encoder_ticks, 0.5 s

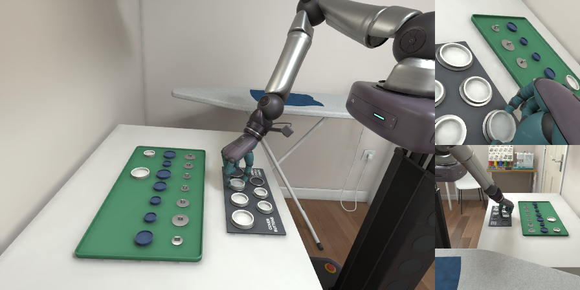R joints 63 79 38 118 1 -12 -85, 415 -28 26, -5 7 -100, 84 54 0, 27, tips 15 17 124, 15 73 125, 7 45 63, -10 43 56, -22 42 51. Torso joints 781. Camera 492 576 433, -2 -90 -44, -100 -2 8
2761,2951,2483,3385,2057,1911,1078,27,15,17,124,15,73,125,7,45,63,-10,43,56,-22,42,51,781

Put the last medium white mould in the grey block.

2753,2928,2486,3405,2059,1887,1079,33,15,12,124,15,79,125,7,45,64,-10,43,57,-22,42,51,781
